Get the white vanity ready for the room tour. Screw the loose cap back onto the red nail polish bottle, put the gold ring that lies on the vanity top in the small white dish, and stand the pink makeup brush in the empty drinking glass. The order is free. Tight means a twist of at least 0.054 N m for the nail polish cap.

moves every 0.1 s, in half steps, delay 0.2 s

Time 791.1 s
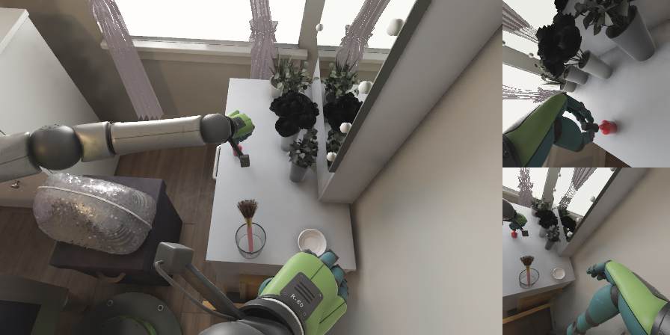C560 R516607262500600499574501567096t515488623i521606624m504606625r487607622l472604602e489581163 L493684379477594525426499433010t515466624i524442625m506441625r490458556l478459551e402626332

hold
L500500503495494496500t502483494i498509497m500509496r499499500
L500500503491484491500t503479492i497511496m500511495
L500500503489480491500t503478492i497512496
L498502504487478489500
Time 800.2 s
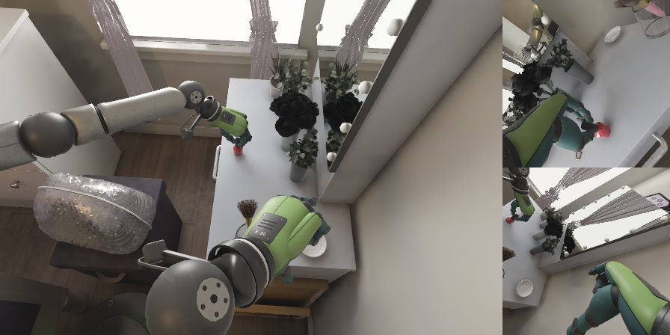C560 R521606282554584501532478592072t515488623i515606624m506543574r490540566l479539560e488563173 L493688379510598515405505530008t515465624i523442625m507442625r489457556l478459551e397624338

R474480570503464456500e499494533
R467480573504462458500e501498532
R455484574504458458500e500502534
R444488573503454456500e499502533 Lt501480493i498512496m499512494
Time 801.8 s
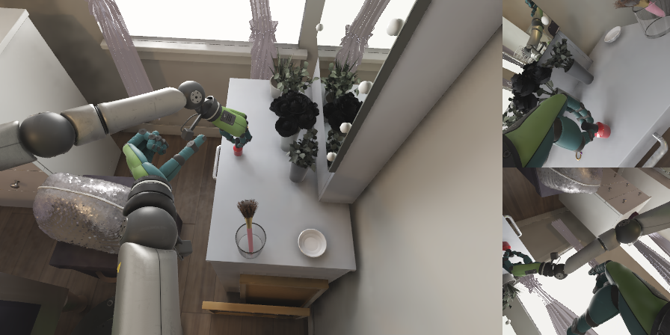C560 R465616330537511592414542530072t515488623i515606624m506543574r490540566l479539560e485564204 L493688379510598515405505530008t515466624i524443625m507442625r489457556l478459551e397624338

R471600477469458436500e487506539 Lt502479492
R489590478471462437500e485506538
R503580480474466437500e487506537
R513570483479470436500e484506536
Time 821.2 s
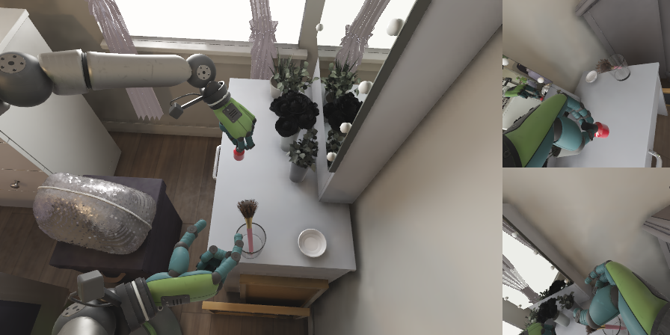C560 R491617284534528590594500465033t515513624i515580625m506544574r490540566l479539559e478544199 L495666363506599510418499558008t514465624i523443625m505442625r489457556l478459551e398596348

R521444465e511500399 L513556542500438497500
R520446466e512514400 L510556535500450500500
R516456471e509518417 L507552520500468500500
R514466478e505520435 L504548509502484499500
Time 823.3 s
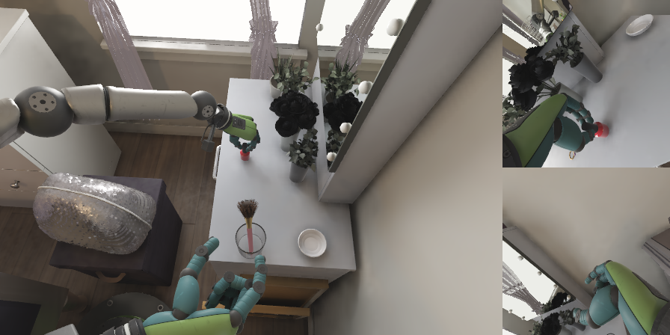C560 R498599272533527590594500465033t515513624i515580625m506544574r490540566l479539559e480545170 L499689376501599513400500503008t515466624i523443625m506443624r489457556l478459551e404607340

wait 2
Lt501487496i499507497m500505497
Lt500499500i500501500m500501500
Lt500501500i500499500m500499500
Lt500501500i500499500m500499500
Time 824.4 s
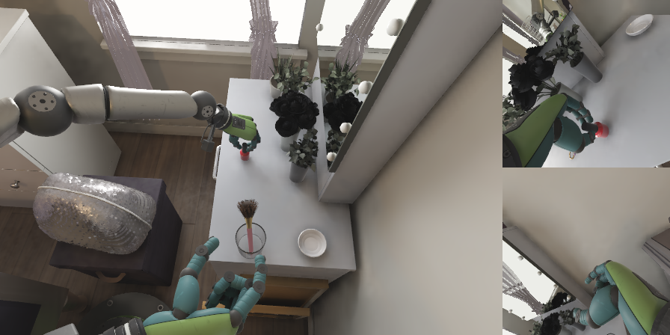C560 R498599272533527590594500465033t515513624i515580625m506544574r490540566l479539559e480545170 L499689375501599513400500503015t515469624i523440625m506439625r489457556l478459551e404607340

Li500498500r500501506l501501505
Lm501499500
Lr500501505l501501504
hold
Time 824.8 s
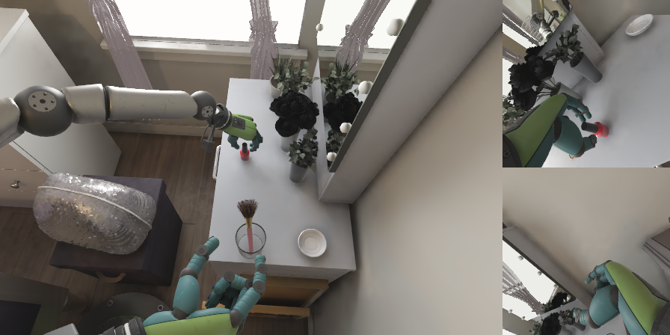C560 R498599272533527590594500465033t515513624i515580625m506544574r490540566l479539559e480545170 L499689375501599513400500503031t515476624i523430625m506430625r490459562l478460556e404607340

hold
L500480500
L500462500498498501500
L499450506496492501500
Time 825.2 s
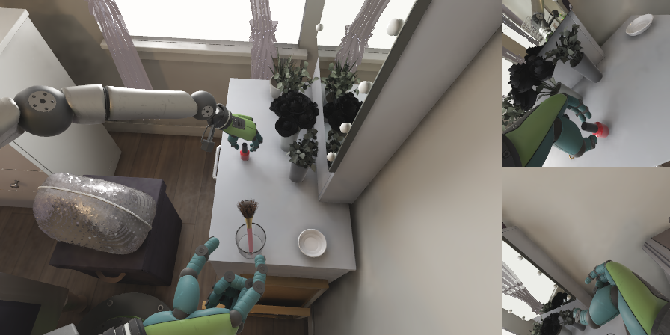C560 R498599272533527590594500465033t515513624i515580625m506544574r490540566l479539559e480545170 L498689375500599512400500503032t515476624i523430625m507430625r490460566l479461559e404606341

L499456508492486499500
L494472519486472498500
L490498524480462497500
L491510529478456494500
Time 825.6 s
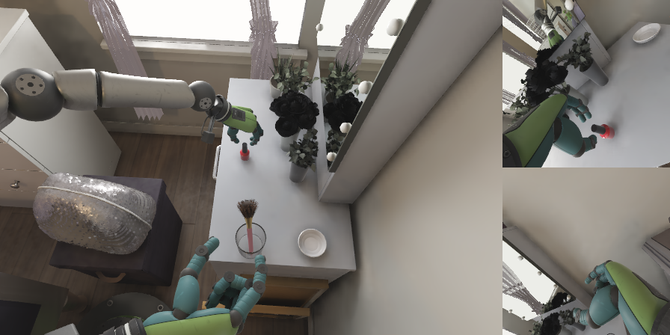C560 R498599272533527590594500465033t515513624i515580625m506544574r490540566l479539559e480545170 L498680377500600510400500497032t515476624i523430625m507430625r490460566l479461559e402599345

L490518527478456494500
L489520525480456492500
L489524525480454490500
L487526527479452488500
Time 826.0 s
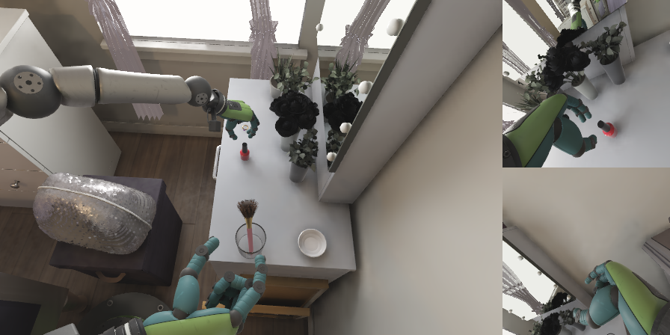C560 R498599272533527590594500465033t515513624i515580625m506544574r490540566l479539559e480545170 L496681381503600495406501467032t515476624i523430625m507430625r490460566l479461559e401600345

L487526527478450484500e486518508
L487526527479448481500e483516510
L486530525480446480500e487512507
L488528518484452482500e496506501
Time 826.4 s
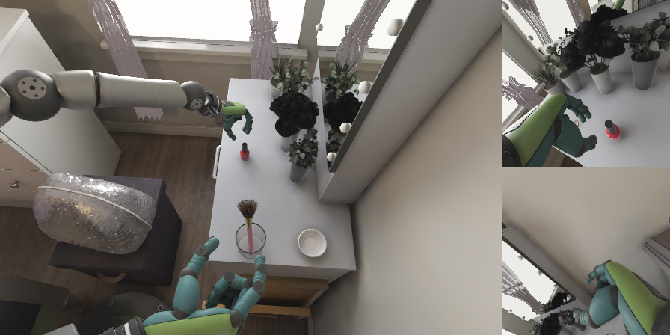C560 R498599272533527590594500465033t515513624i515580625m506544574r490540566l479539559e480545170 L494687387519596481427501432032t515476624i523430625m507430625r490460566l479461559e398604347

L491526514485458483500e505500496
L494526512489466485500e512506489
L496530508493476490500e509522486
L498526504495486494500e505526489
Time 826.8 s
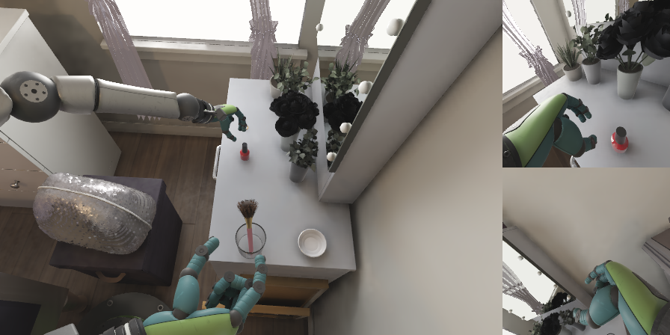C560 R498599272533527590594500465033t515513624i515580625m506544574r490540566l479539559e480545170 L492693392538590481454501411032t515476624i523430625m507430625r490460566l479461559e398605346

hold
L501502502500498500500
hold
hold
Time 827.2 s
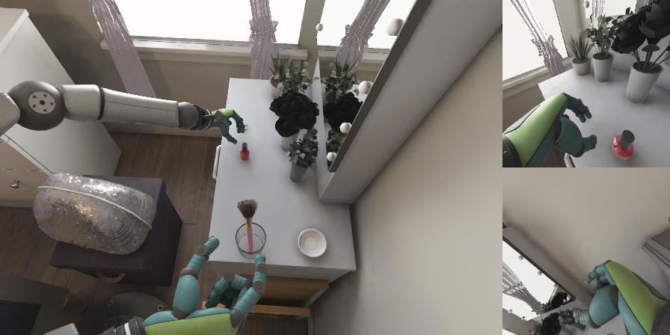C560 R498599272533527590594500465033t515513624i515580625m506544574r490540566l479539559e480545170 L492696392543588482462500408032t515476624i523430625m507430625r490460566l479461559e399608344

Lt500501501i500497501m500501500
Lt500509502i499488502m499510494
Lt500522501i496476501m498521477
Lt500529499i493472498m499524460
Lt500526497i494478497m502514461
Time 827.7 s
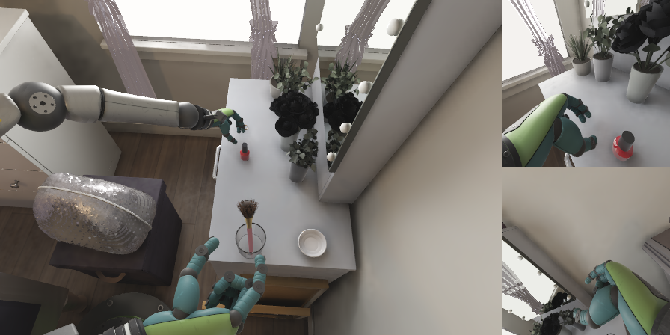C560 R498599272533527590594500465033t515513624i515580625m506544574r490540566l479539559e480545170 L492697392543588482462500407035t515479625i523425627m506433623r490460566l479461559e399609344

Li496488497m501504476
hold
Lm500500496
Lm500500498
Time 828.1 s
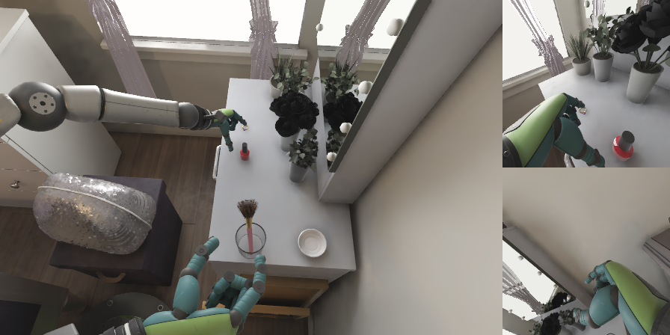C560 R498599272533527590594500465033t515513624i515580625m506544574r490540566l479539559e480545170 L492697392543588482462500407070t515510624i516395624m506456578r490460566l479461559e399609344

L500502500498500497500
L500508503495498494500
L499512508494496492500
L499512508493494490500
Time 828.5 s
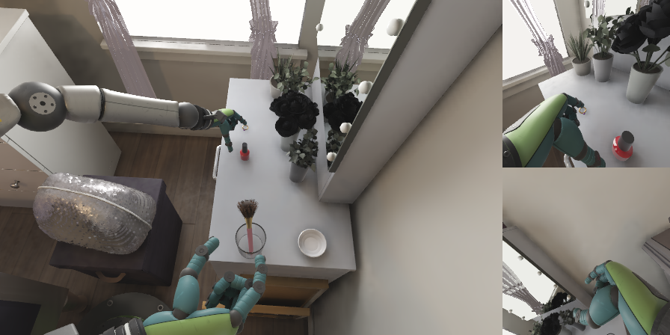C560 R498599272533527590594500465033t515513624i515580625m506544574r490540566l479539559e480545170 L492697392544588482462500407072t515512623i515394624m506456574r490460566l479461559e399609344

L499512508493496490500
L499510506495498494500
L498512504
L501510502
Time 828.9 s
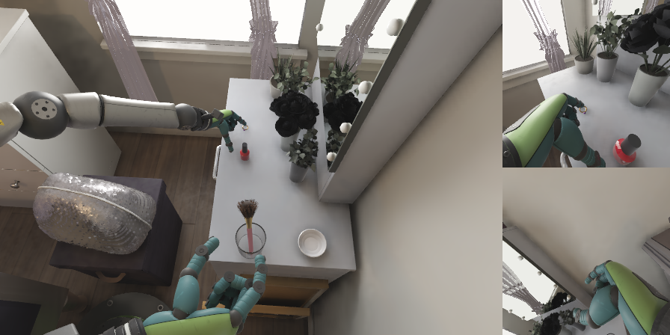C560 R498599272533527590594500465033t515513624i515580625m506544574r490540566l479539559e480545170 L493699393550584478465497407072t515512623i515394624m506456574r490460566l479461559e397616343

L500512500500498500500
L500512500
L500512500
L500500500
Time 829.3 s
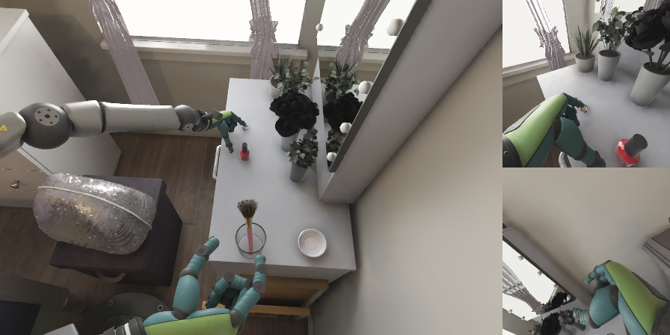C560 R498599272533527590594500465033t515513624i515580625m506544574r490540566l479539559e480545170 L492701394551583478465496406072t515512623i515394624m506456574r490460566l479461559e397620341

Li499501500
hold
hold
hold
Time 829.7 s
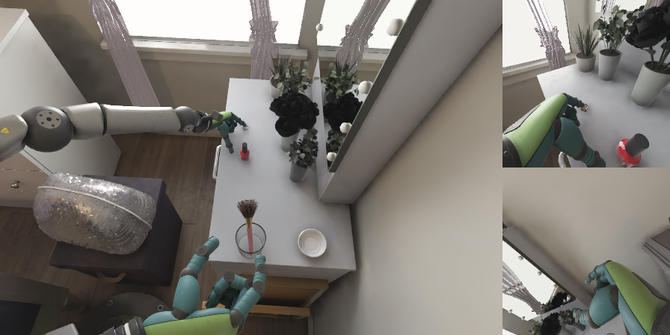C560 R498599272533527590594500465033t515513624i515580625m506544574r490540566l479539559e480545170 L493702394551583478466497406072t515512623i516394624m506456574r490460566l479461559e397621340

hold
hold
hold
Li499501500
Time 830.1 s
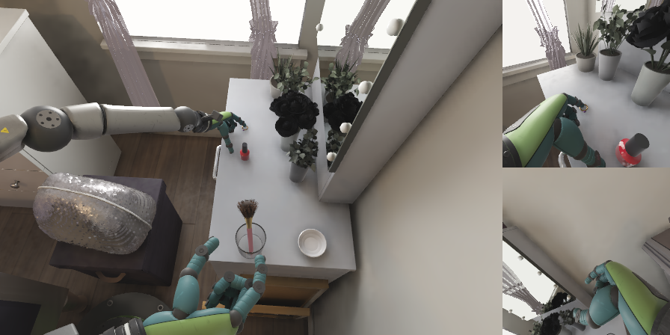C560 R498599272533527590594500465033t515513624i515580625m506544574r490540566l479539559e480545170 L493702394551583478466497406072t515512623i515394623m506456574r490460566l479461559e397621340

hold
hold
Li499501500
Li499502500
Li499503501
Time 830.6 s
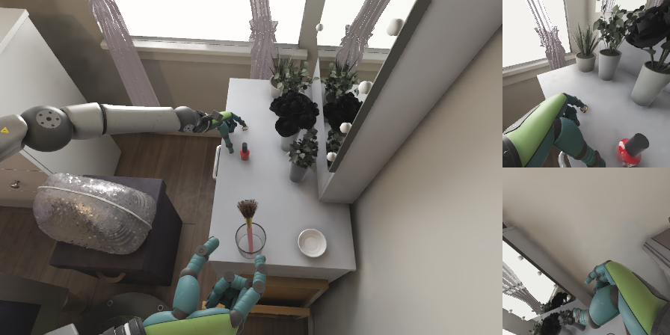C560 R498599272533527590594500465033t515513624i515580625m506544574r490540566l479539559e480545170 L493702394551583478466497406072t515512623i515394623m506456574r490460566l479461559e397621340

Li500504501
Li500505502
Li500506502
Li500506502
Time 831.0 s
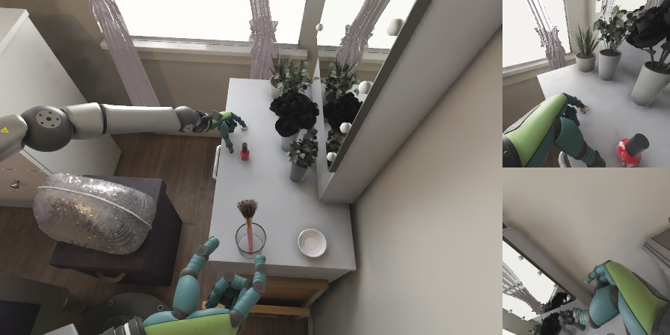C560 R498599272533527590594500465033t515513624i515580625m506544574r490540566l479539559e480545170 L493702394551583478466497406071t515512623i515397624m506456574r490460566l479461559e397621340

Li500506501
hold
hold
hold
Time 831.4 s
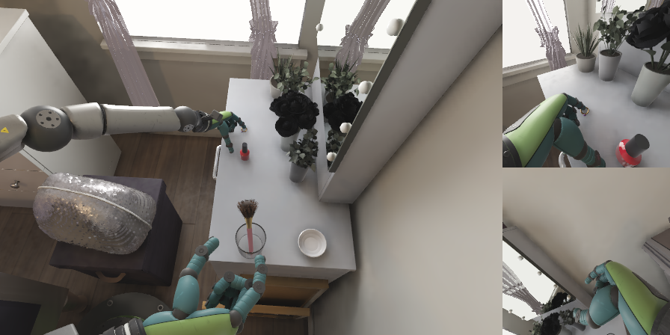C560 R498599272533527590594500465033t515513624i515580625m506544574r490540566l479539559e480545170 L493702394551583479466497406068t515512623i516403626m506456574r490460566l479461559e397621340

Li499502501
L498502494
L496502491
L491502484
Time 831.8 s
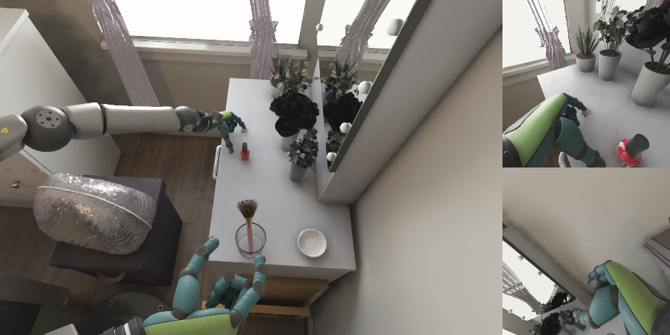C560 R498599272533527590594500465033t515513624i515580625m506544574r490540566l479539559e480545170 L493702394552583479466497406068t515512623i516403626m506456574r490460566l479461559e397621340

L488502474505512504500
L484504482498504501500i499501500
L487504492492494499500i499500499
Li499499499
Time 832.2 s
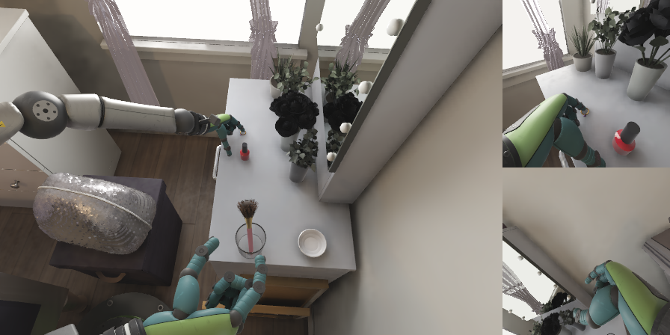C560 R498599272533527590594500465033t515513624i515580625m506544574r490540566l479539559e480545170 L491702391550584478463498407068t515512623i516403626m506456574r490460566l479461559e397613344

L498504497
hold
Li498501500
L498504497i498502500e506492498
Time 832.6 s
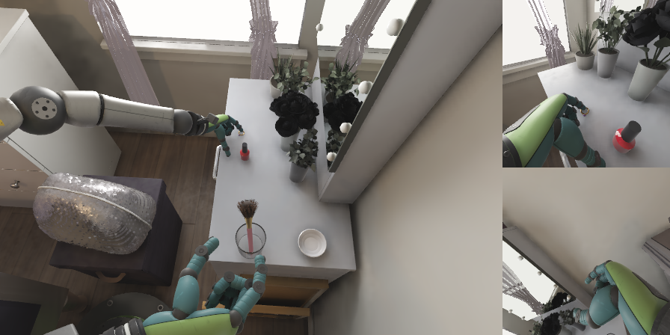C560 R498599272533527590594500465033t515513624i515580625m506544574r490540566l479539559e480545170 L490702391552583478465496406068t515512623i516402625m506456574r490460566l479461559e397612345

Li498502501e509492496
Li498503501
hold
hold
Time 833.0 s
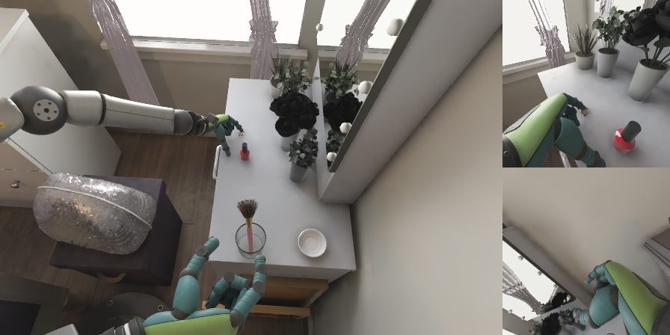C560 R498599272533527590594500465033t515513624i515580625m506544574r490540566l479539559e480545170 L490702391552583478465497406068t515512623i516402626m506456574r490460566l479461559e398611344

hold
Li498501500
hold
Li498500499
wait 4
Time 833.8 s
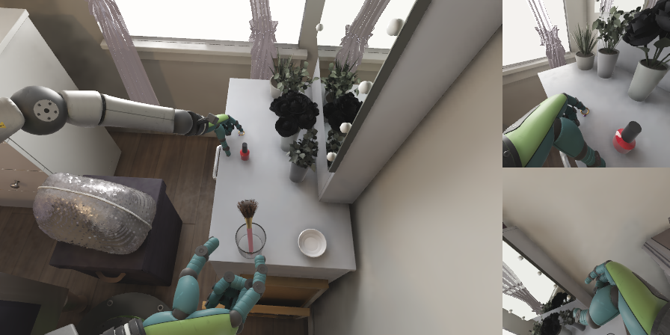C560 R498599272533527590594500465033t515513624i515580625m506544574r490540566l479539559e480545170 L490702391552583478465497406068t515512623i515402625m506456574r490460566l479461559e399611344

Li498502501
Li498503501
Li499504501
hold
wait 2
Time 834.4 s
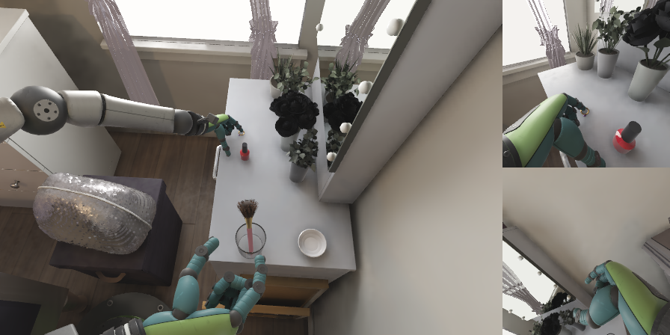C560 R498599272533527590594500465033t515513624i515580625m506544574r490540566l479539559e480545170 L490702391552583478465497406068t515512623i515403626m506456574r490460566l479461559e399611344

Li498502500
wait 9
Li499503500
hold
hold
Li498503501
L494504492
L488504487i499503501
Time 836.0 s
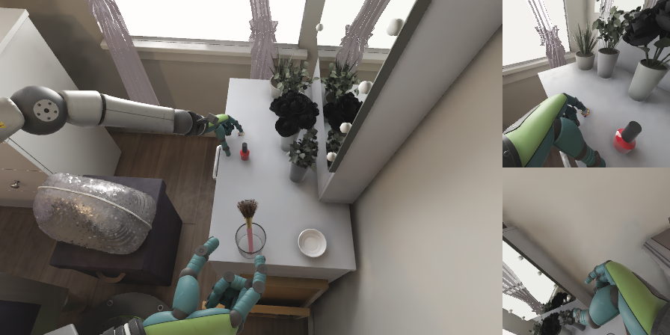C560 R498599272533527590594500465033t515513624i515580625m506544574r490540566l479539559e480545170 L490702391552583478465497406067t515512623i516404626m506456574r490460566l479461559e399611344

L484502482
L479502478
L478502476i498503500
L478500479i497504500
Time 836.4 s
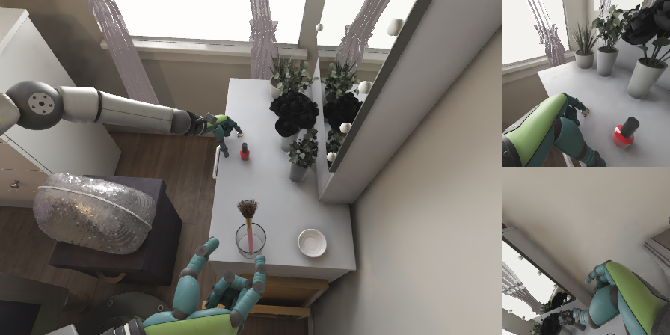C560 R498599272533527590594500465033t515513624i515580625m506544574r490540566l479539559e480545170 L488701389550583476464495407068t515512623i516403626m506456574r490460566l479461559e397610346

L484502485500500500500
L491502487i499501500
L493502493
hold
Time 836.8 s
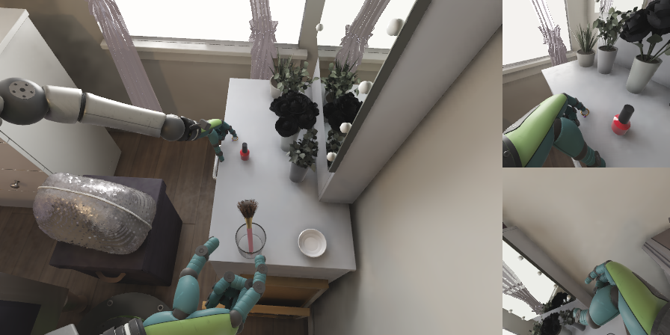C560 R498599272533527590594500465033t515513624i515580625m506544574r490540566l479539559e480545170 L484702385551583478465497406067t515512623i515405626m506456574r490460566l479461559e383614352

hold
hold
hold
Li500501500
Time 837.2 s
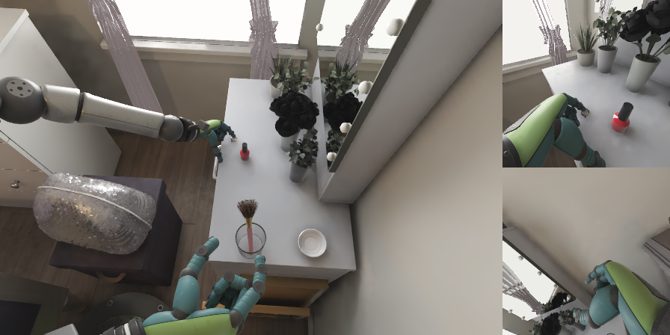C560 R498599272533527590594500465033t515513624i515580625m506544574r490540566l479539559e480545170 L484702385551583478465497406067t515512623i515405626m506456574r490460566l479461559e383614353

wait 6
Li500501501
hold
hold
L502498499t500493502i499502501
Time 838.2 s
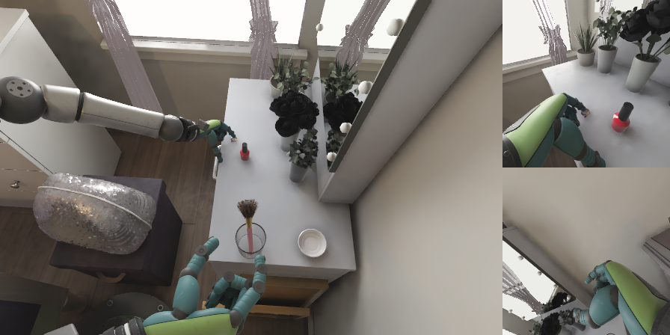C560 R498599272533527590594500465033t515513624i515580625m506544574r490540566l479539559e480545170 L484702385551583478465497406067t515512623i515405627m506456574r490460566l479461559e383614353

L502494499t500488501i499497499
L501488502t500485501i500494499
L501482504501498502500t500489500i500492498
L503480508502494503500t500489500
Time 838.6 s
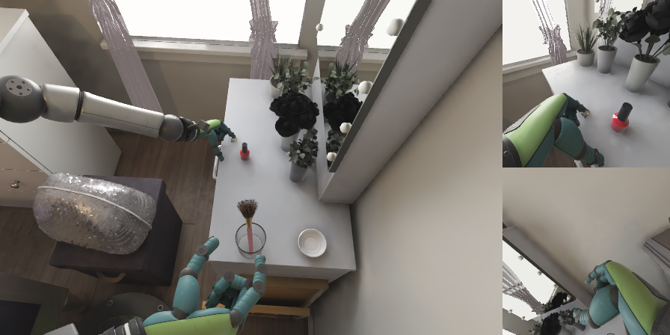C560 R498599272533527590594500465033t515513624i515580625m506544574r490540566l479539559e480545170 L484701385551583478465496406057t515503625i515406627m506456574r490460566l479461559e383613353

L506484508501492504500t500489500
L507490510502492506500t500489500
L509494513503492508500t500490500
L509498513503490508500t500496500
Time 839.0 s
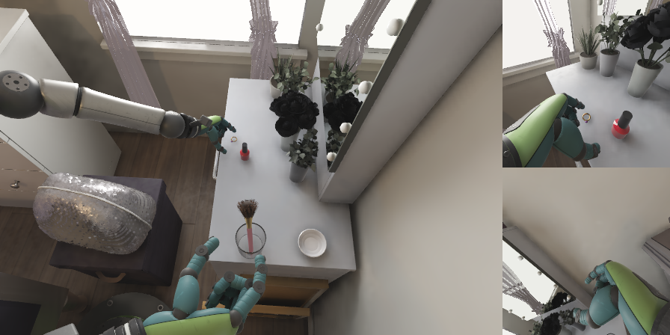C560 R498599272533527590594500465033t515513624i515580625m506544574r490540566l479539559e480545170 L485697387550585481469497405046t515488625i515398625m506456574r490460566l479461559e383611354

L508498514503490508500t500498500i500508502m500500499r500500499
L508500514503490508500t500502500i500502501m500500501r501500500
L508500514503490508500t500499500i500505500m500500501
L509500513503490508500i500508499r500500501e528498484
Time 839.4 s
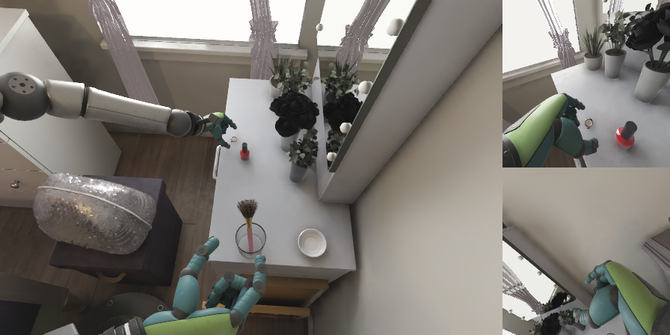C560 R498599272533527590594500465033t515513624i515580625m506544574r490540566l479539559e480545170 L486697390546588487477497403038t515483625i515403626m506456574r490460565l479461559e389610351

L508500514503490508500t500499500i500509500e527498483
L508500511502492506500t500499500i500510500
L505502511502492506500t500499500i500510500
L504502509504492505500i500509500
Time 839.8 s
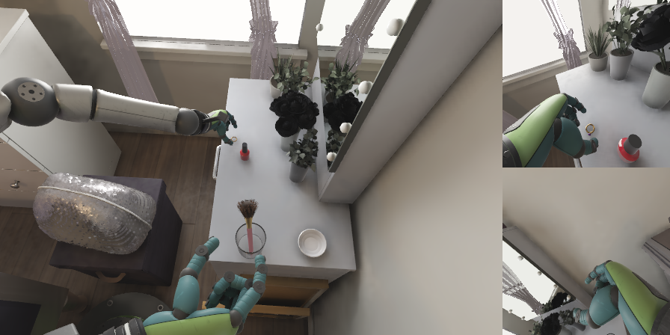C560 R498599272533527590594500465033t515513624i515580625m506544574r490540566l479539559e480545170 L488697393542590491483498401033t515482625i515411626m506456575r490460566l479461559e393610348

L505502506504494505500t500498500i500510500
L504506505502496503500t500497500i500505500
L502508503t500500499i500503500
L501506502t501490498i501511498m500500498r500500498l500500499
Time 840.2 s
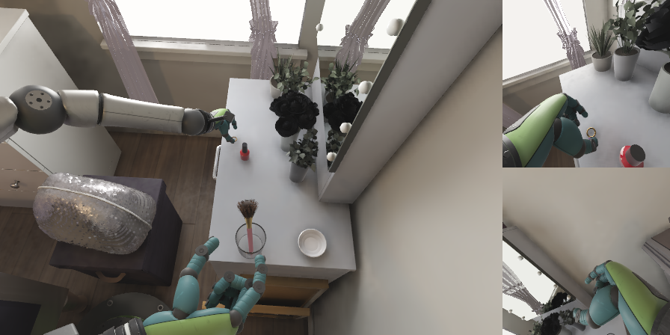C560 R498599272533527590594500465033t515513624i515580625m506544574r490540566l479539559e480545170 L489697395539592495488500401025t515480625i515424626m506456575r490460566l479461559e397611345

Lt500499500i500503500m500500499r500499500l500500501
Lt500494500i500507499m500500499r500500499l500499500
Lt499504501i499497500m500500501r500500501l500500501
Lt500503500
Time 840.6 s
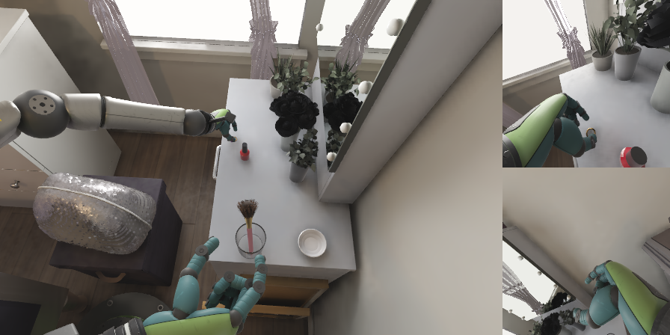C560 R498599272533527590594500465033t515513624i515580625m506544574r490540566l479539559e480545170 L489698395539592496489500401017t515475624i515430625m506456573r490460566l479461559e398613343

L499504498
L498508497
L498510494
L499510496
L500512497
